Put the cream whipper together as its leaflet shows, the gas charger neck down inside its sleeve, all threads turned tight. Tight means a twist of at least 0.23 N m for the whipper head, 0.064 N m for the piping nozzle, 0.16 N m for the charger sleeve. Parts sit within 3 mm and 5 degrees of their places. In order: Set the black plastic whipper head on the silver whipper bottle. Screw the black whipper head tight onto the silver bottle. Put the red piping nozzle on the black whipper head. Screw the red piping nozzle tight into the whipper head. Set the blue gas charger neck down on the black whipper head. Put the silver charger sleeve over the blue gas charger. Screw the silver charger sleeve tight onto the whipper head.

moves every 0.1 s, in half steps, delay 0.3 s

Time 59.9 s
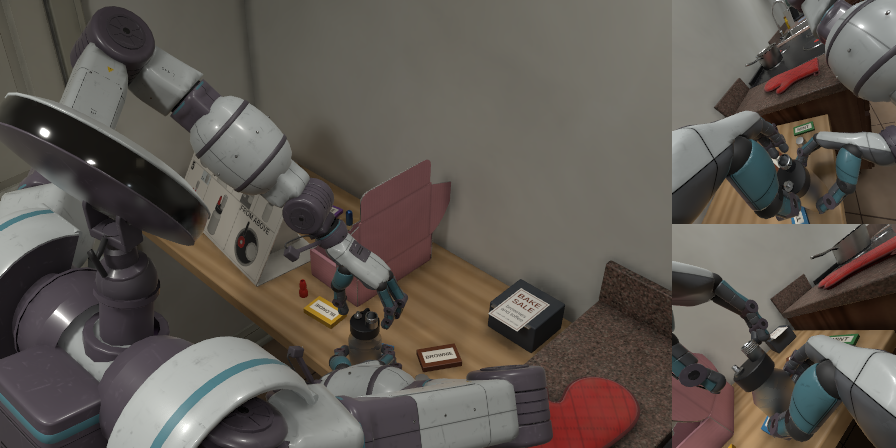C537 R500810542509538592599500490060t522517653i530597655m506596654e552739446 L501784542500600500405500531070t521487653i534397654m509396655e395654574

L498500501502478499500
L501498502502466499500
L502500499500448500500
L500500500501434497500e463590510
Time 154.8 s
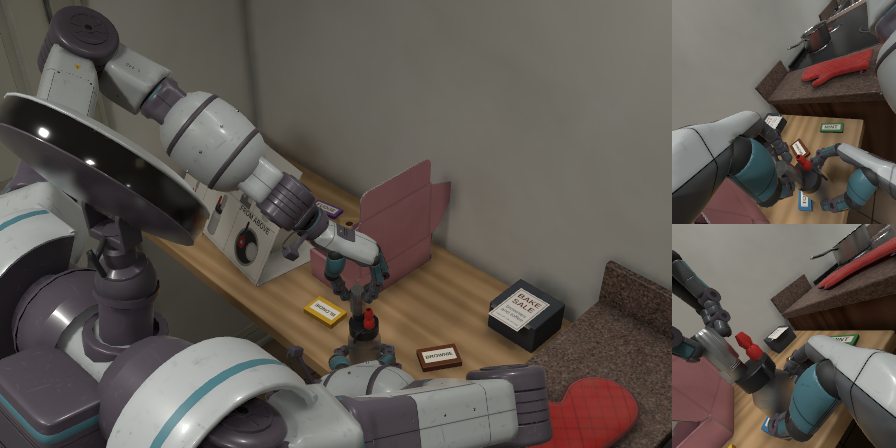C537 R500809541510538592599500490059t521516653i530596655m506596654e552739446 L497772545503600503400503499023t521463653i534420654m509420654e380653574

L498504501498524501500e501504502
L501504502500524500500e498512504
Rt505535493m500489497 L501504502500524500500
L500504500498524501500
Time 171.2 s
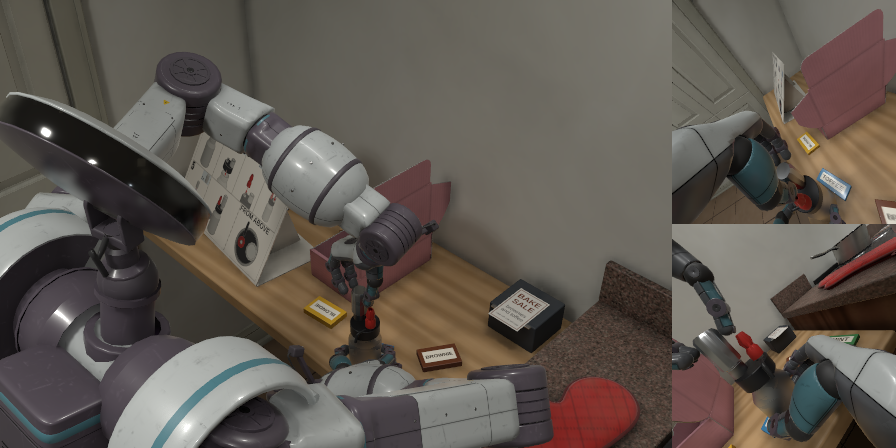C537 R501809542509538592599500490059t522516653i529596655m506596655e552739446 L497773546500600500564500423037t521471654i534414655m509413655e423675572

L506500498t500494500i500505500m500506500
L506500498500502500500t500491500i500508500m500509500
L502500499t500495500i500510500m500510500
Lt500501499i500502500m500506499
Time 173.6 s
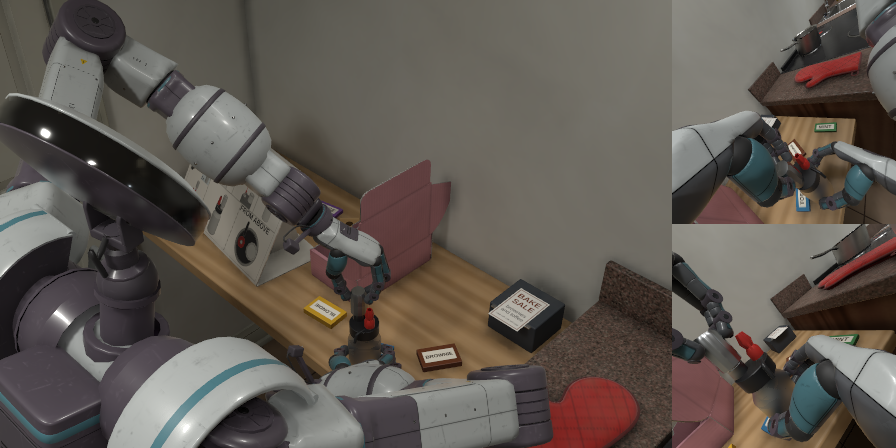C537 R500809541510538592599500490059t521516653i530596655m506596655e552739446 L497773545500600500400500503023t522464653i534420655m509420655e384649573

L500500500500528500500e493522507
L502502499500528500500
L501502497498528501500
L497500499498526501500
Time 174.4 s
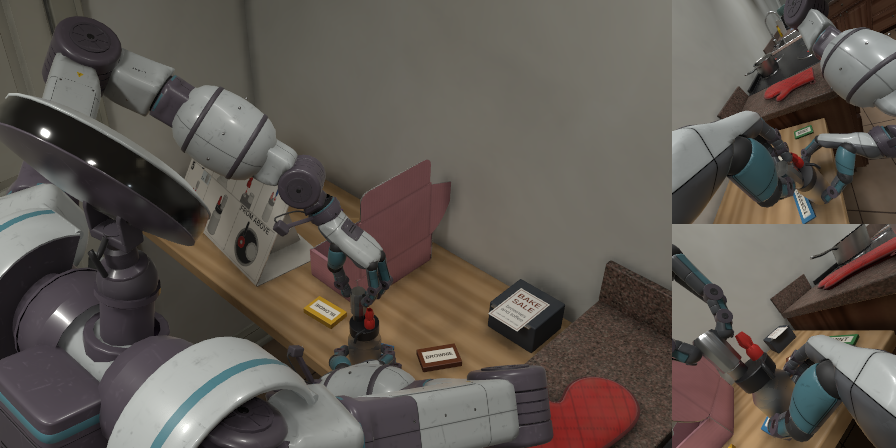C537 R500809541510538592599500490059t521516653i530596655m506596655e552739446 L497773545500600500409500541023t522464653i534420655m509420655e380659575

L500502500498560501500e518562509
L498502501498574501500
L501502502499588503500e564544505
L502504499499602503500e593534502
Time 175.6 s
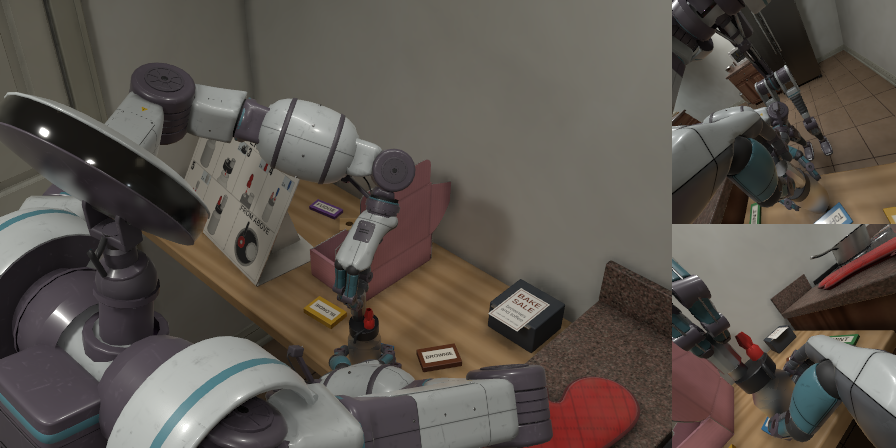C537 R500809542510538592599500490059t521516653i530596655m506596655e552739446 L498773546502600499556500583023t522463653i534420655m509420655e410682576

hold
hold
hold
hold
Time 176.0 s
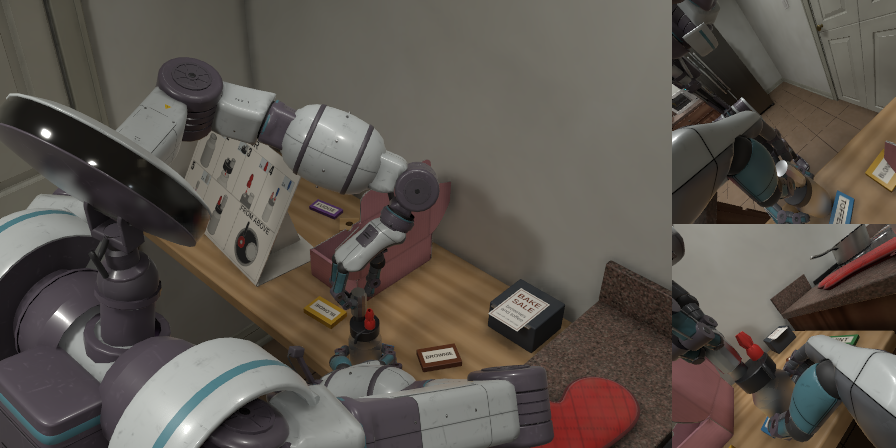C537 R501809541510538592599500490059t521516653i530596655m506596655e552739446 L498773545500600499586500550023t522463653i534420655m509420655e423678572

L502500499500502500500t500492498i499504499m500504498
Lt500499500i500501500m500501500
L498500501500502500500t500501500i500499500m500499500
L498498501500494500500
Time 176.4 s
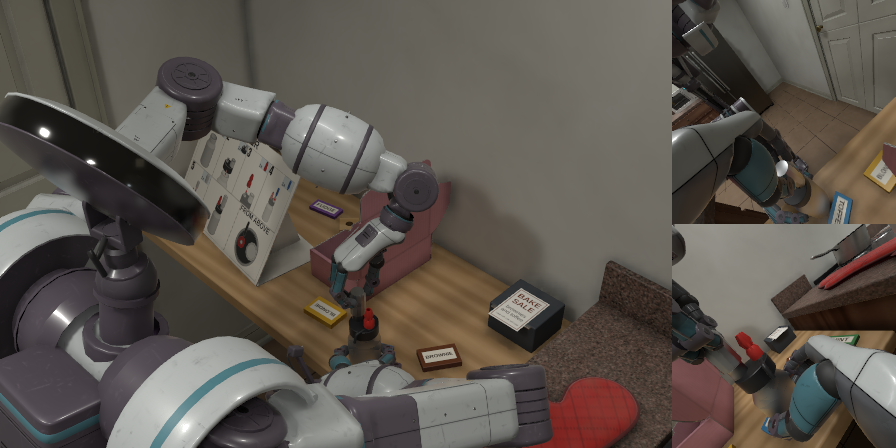C537 R500809542510538592599500490059t521516653i530596655m506596655e552739446 L498773545500600500586500550023t522463653i534420655m509420655e424678572

L498486501500454500500i500499500m500499500e472496509
L498476501500412500500t500501500i500499500m500499500e439494517
L497474502499390498500t500503500i500496500m500496500e412496524
L496482501498386497500t500506500i500495500m500493499e398498524
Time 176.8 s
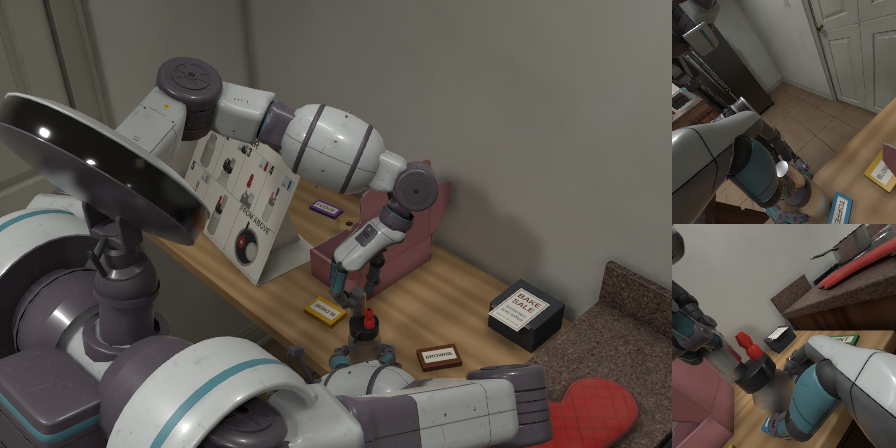C537 R500809542510538592599500490059t521516653i530596655m506596655e552739446 L498773545500600500585500553027t522466653i534418655m509419655e423678572

L496490501498384497500t500504500m500495500e388498520
L498494501498384497500m500498500e382494515
Rt505535493 L498498501499386496500m500501500
L497500499499388496500e390478502
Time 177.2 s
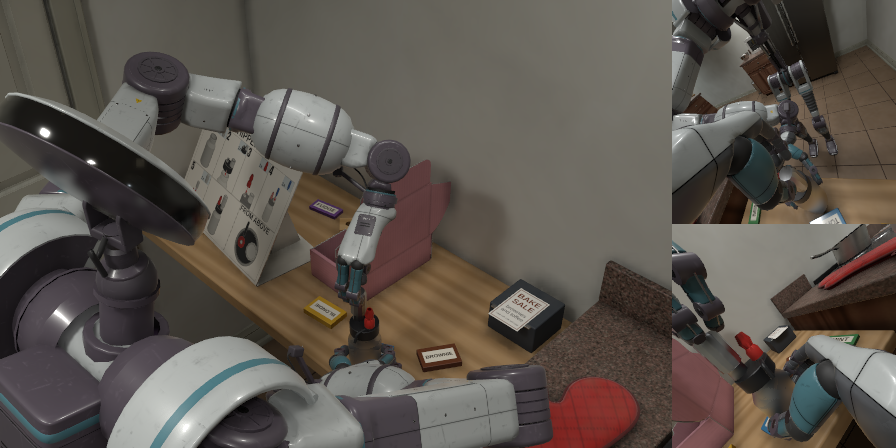C537 R500809542510538592599500490059t521516653i530596655m506596655e552739446 L497769545499600501524499597036t522470653i534414655m509413655e409676576

L497496499499398496500
L499496498498410494500e436450491
L501498497498424494500
L502498499499444496500
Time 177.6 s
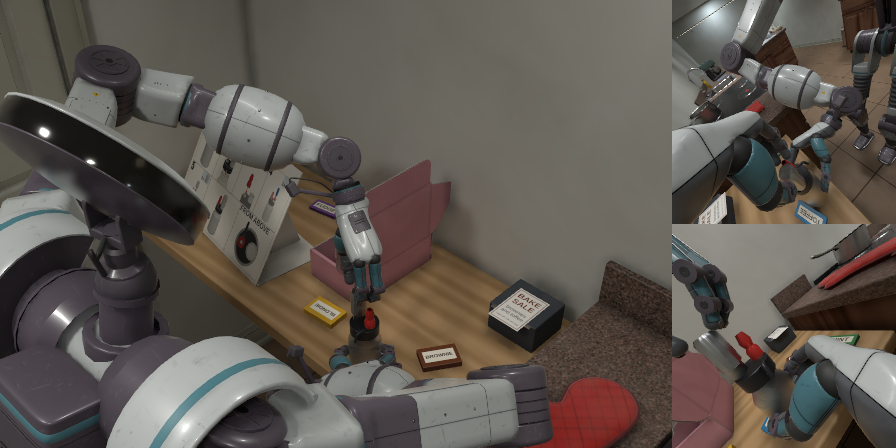C537 R500809542509538592599500490059t522516653i530596655m506596655e552739446 L497769546498600501446498584037t522471653i534413655m509413655e387673578

L500498500501462497500
L500498500502472499500e508444487
L500498500502474499500
L500498500502472499500
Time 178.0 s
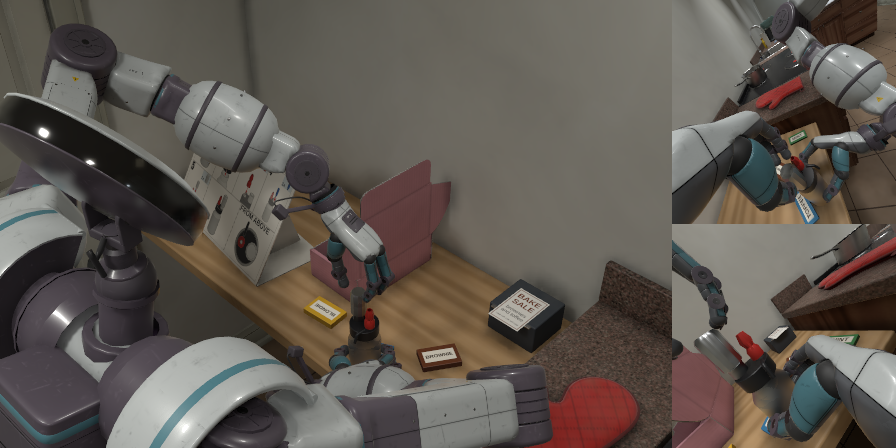C537 R500809541509538592599500490059t522516653i530596655m506596655e552739446 L497768545499600499413499549037t522471653i534413655m509413655e378662576

L499500498502472499500e529430478
L500498500502472499500e520454484
L499500498500472500500e499486496
L497500499500470500500e478522507
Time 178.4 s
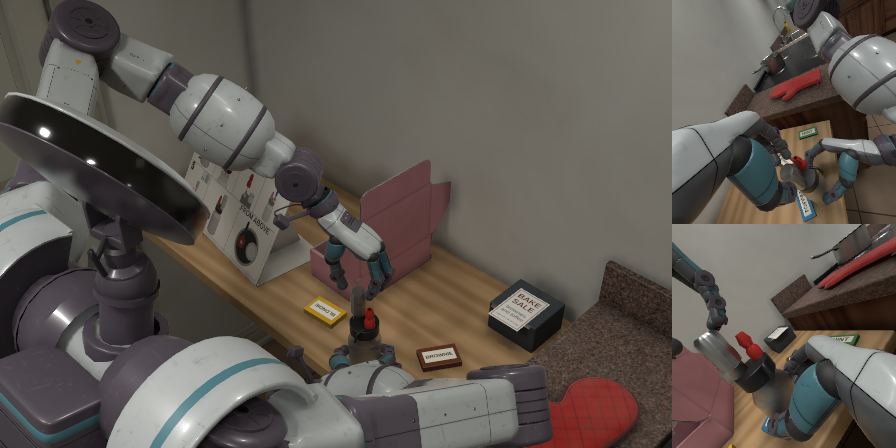C537 R500809542510538592599500490059t522516653i530596655m506596655e552739446 L497768546499600500405500531037t522471653i534413655m509413655e382650573

L500500500500466500500e456560520
L501500502502462499500e449584525
L500500500502462499500e459584521
L501496502501462497500
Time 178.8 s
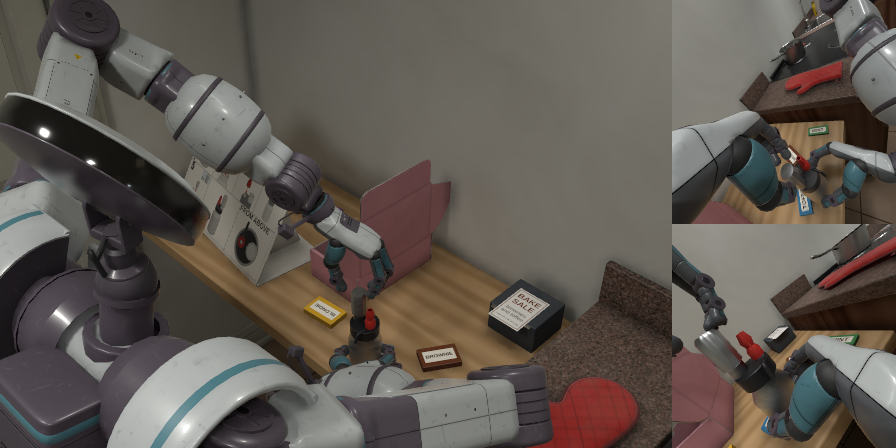C537 R501809541509538592599500490059t522516653i530596655m506596655e552739446 L497768545499600500401499511037t522471653i534413655m509413655e382646571

L500500500501460497500
L502500499502442499500
L501500497502424499500e533534509
L501500497502410499500
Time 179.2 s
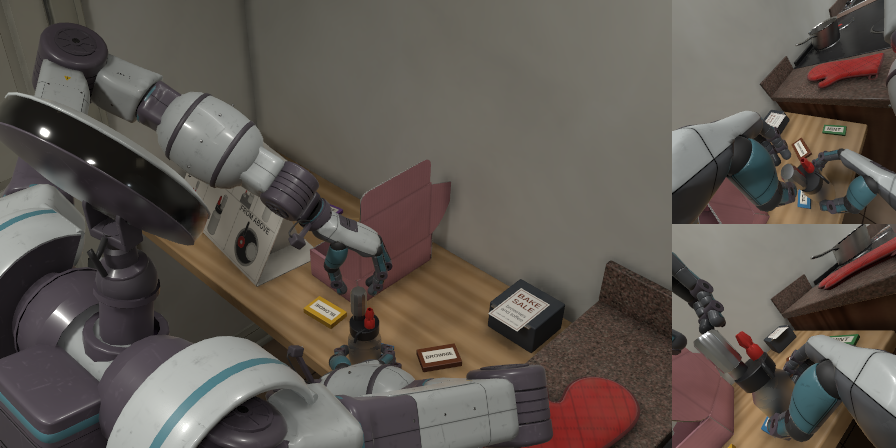C537 R500809542509538592599500490059t522516653i530596655m506596655e552739446 L497768545500600499401499483037t522471653i534413655m509413655e374661575

L501498497502400499500e593514505
L502500496502390499500e621510500
L503500498503388501500e634510494
L502504496502388503500e635508485
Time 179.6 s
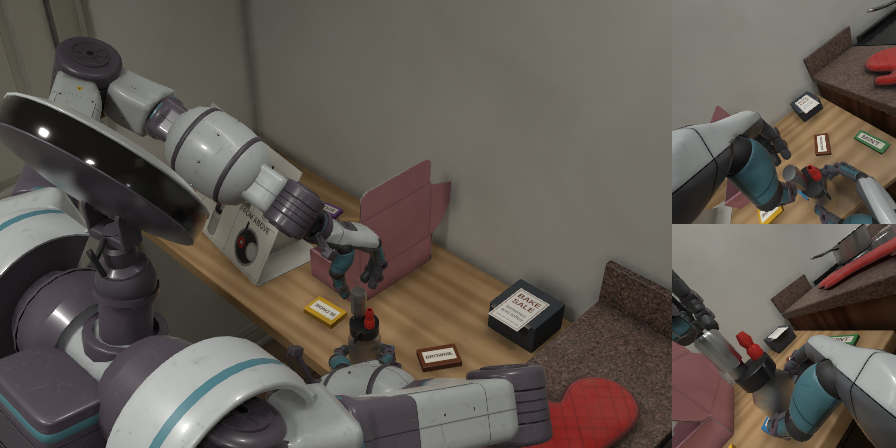C537 R500809542510538592599500490059t522516653i530596655m506596655e552739446 L497768545500600499426499433037t522471653i534413655m509413655e379669577

L499512496501386504500e632510480
L501518497502386503500e616526479
L501528497501388504500e599536479
L501524497501408504500e579508478
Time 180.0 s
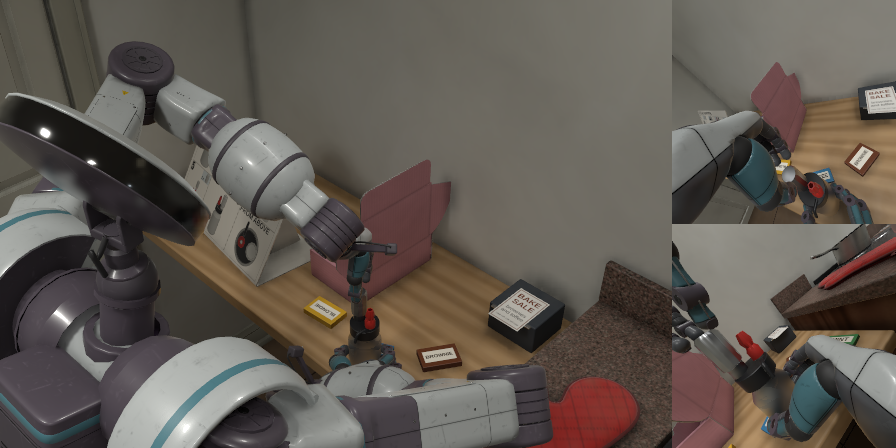C537 R501809542510538592599500490059t522516653i530596655m506596655e552739446 L497768546502600499497499400037t522471653i534413655m509413655e402672577

L501514497501450504500e548490485
L498504497
hold
hold
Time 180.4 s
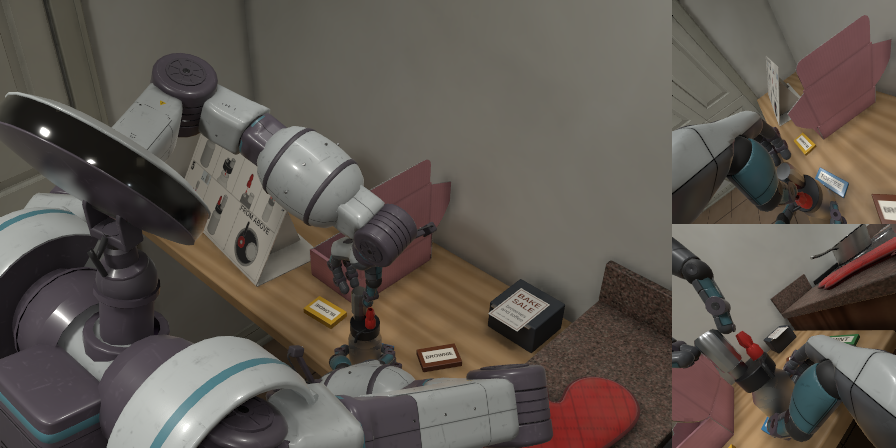C537 R501810542510538592599500490059t522516653i530596655m506596655e552739446 L498773546501600500563499422037t522471653i534413655m509413655e421676573

L500500500
Lt500499500i500502500m500502500
L503500498t500496500i500506500m500505500
L502500496500502500500t500492500i500509500m500508500
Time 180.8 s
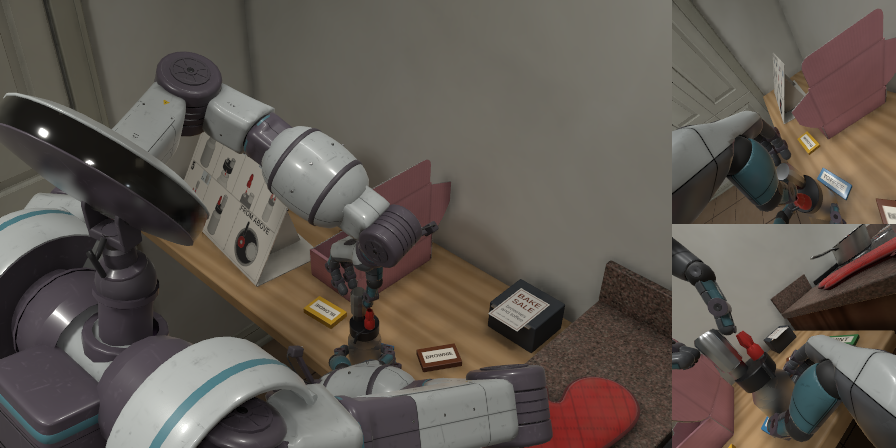C537 R500809541510538592599500490059t522516653i530596655m506596655e552739446 L497773545500600500564500423037t522471653i534413655m509413655e424675572

Rt503535493 Lt500490500m500510500
L500498500t500497501i500506500m500506500
Lt500497499i499504499m500502499
L500500500500504500500t501484495i498509497m499507496
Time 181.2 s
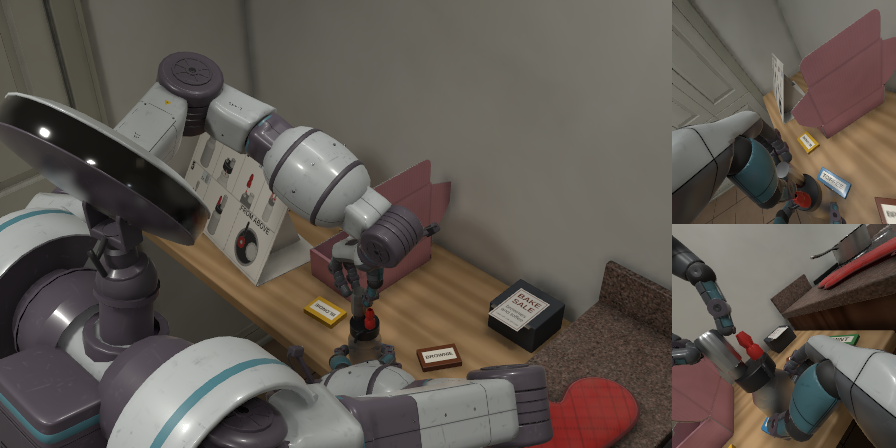C537 R500809542509538592599500490059t522516653i530596655m506596655e552739446 L498773545500600500564500423026t522466653i534420655m509420655e424675572

L500502500500538500500t503471490i498514495m499512494
L500500500500578500500t503467488i498516494m499514493e461470510
L499498498500602500500t503468488i497518494m499515494
L496498498500608500500e419462516
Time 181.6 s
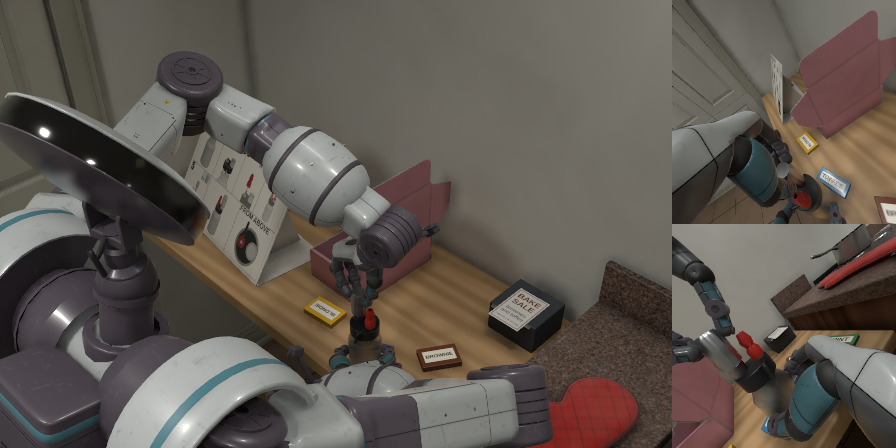C537 R501809542509538592599500490059t522516653i530596655m506596655e552739446 L498773545500600500561500421023t522465653i534422655m509422654e424675572

L497498499500610500500
L498500501500612500500e386472514
L498500501497610499500
L497500499497610499500e375482508
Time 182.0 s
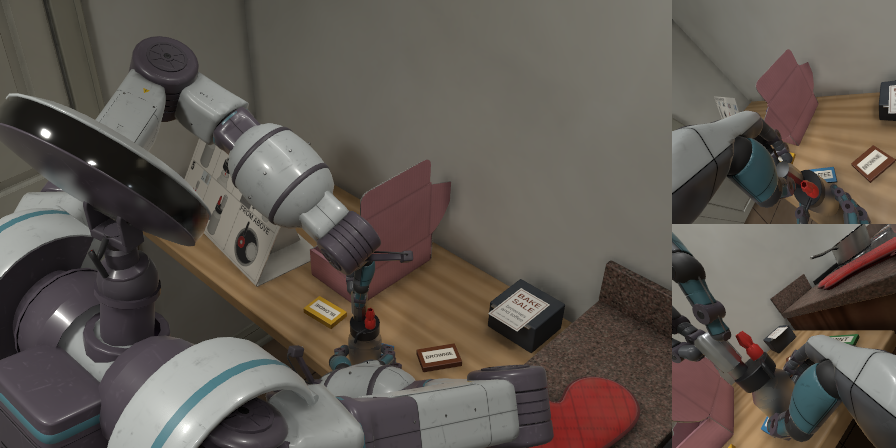C537 R500809541509538592599500490059t522516653i530596655m506596655e552739446 L498773545499600500494500400021t522464653i534421655m508422654e414669574

L496502501497608499500e390482502
L496500501497606499500e416470494
L498500501496586498500
L501500502496560498500e479462490
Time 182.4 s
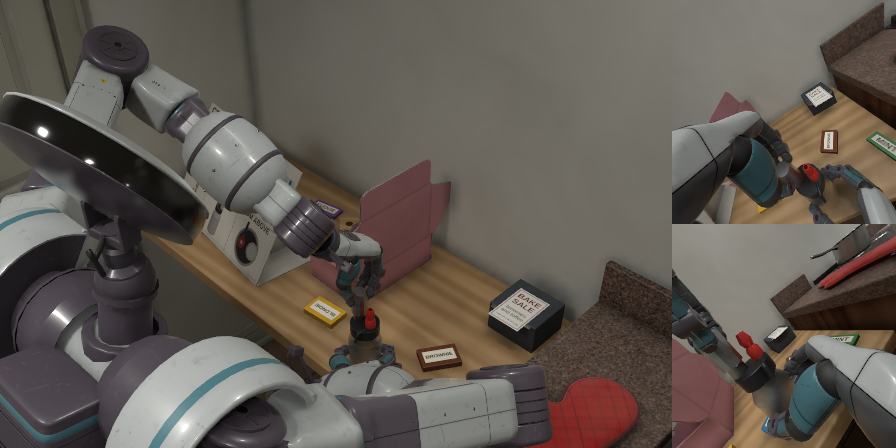C537 R500809542510538592599500490059t522516653i530596655m506596655e552739446 L498773545498600501425499434021t522464653i534421655m508423654e392664576

L500500500497544499500
L500500500498540501500
L500500500498540501500e529442483
L498500501498538501500e523460487
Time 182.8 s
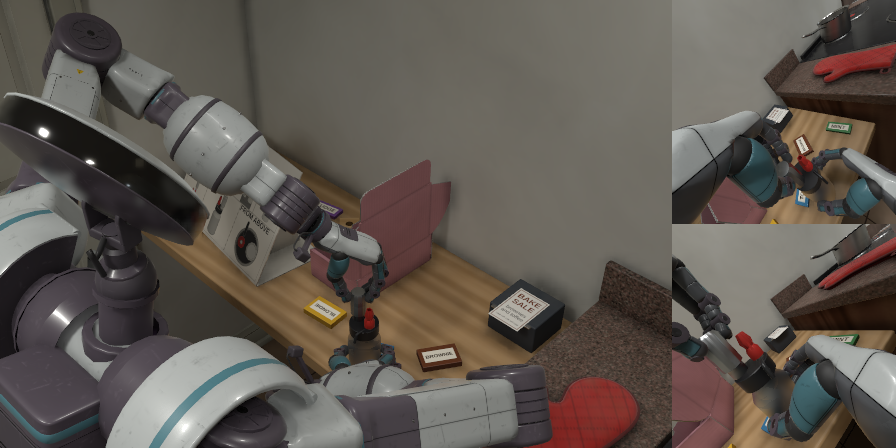C537 R500809542510538592599500490059t522516653i530596655m506596655e552739446 L497773545500600501401500483021t522463653i534421655m508423654e381657575

L499500503498532501500e513482494
L498502501498528501500e511494498
L500502500498526501500e504504502
L501500497498528501500
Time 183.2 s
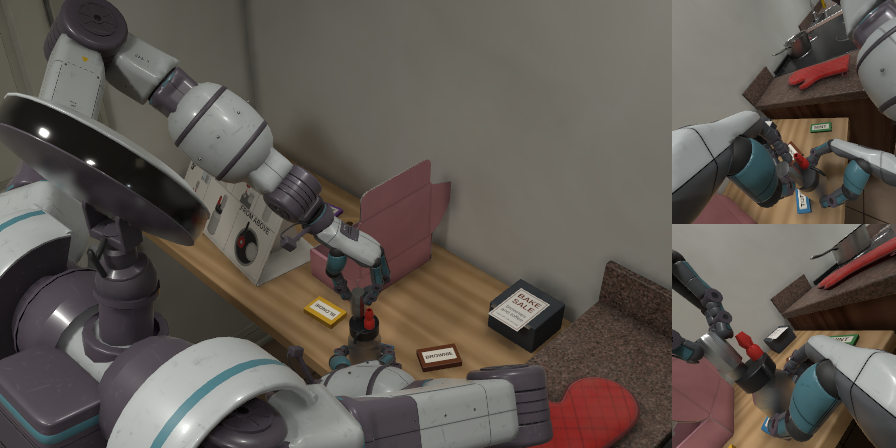C537 R500809541510538592599500490059t522516653i530596655m506596655e552739446 L497773545500600500401500511021t522463653i534421655m508422654e385648572

L501500497498528501500
L499502498500528500500t502469489
L498502501500528500500
L498502501498534501500
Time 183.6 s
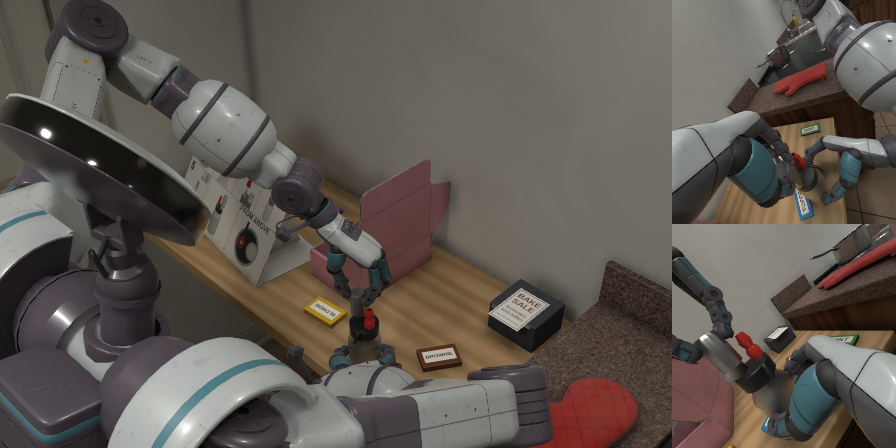C537 R500809541510538592599500490059t522516653i530596655m506596655e552739446 L498773545500600500404500530021t522463653i534421655m508422654e385649573

L499502498498548501500
L501502497498560501500e503574512
L500502500498568501500
L503502501499582503500e553548507
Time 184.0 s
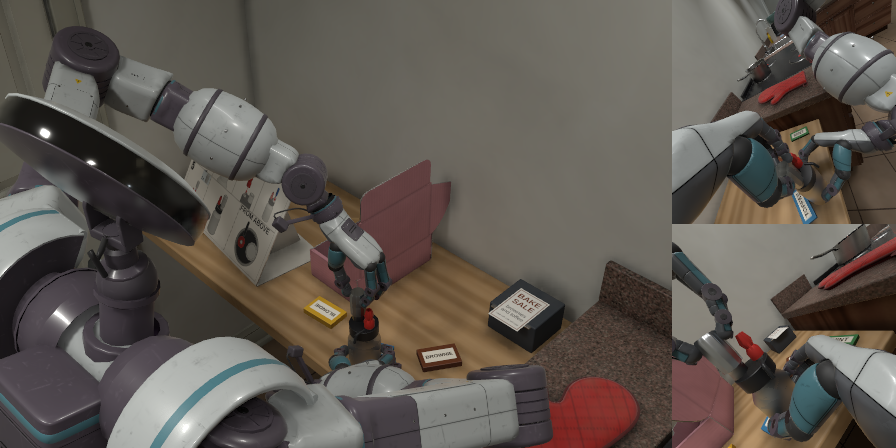C537 R500809541510538592599500490059t521516653i530596655m506596655e552739446 L497773545500600500414500551021t521463653i534421655m508422654e379664576

L503502501499596503500e578540505
L503502498499604503500e598528499
L503502498499608503500e609516493
L502502499501610504500
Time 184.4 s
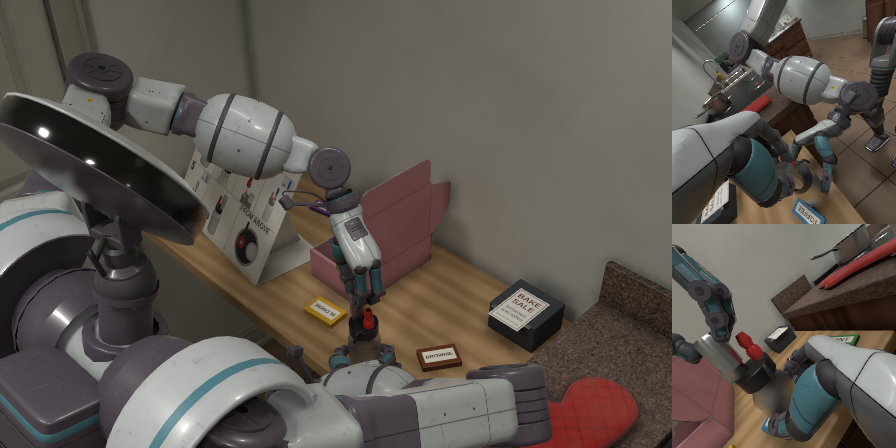C537 R500809542510538592599500490059t521516653i530596655m506596655e552739446 L497773545500600500452500587021t521463653i534421655m508422654e383677578

L502502499502610503500e614500483
L503500501502610503500
L503500501503610505500e600480473
L502500499503610505500e593466470
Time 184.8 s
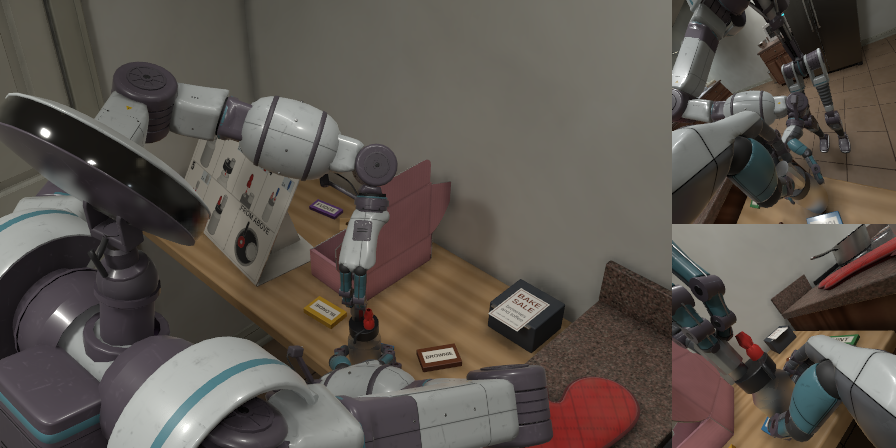C537 R500809541510538592599500490059t521516653i530596655m506596655e552739446 L497773545501600499526500596021t521463653i534421655m508422655e402682578

L502498499505606504500
L500498500505572504500t497469489i498520493m500512494e548478482
hold
L498500504504508502500t493469488
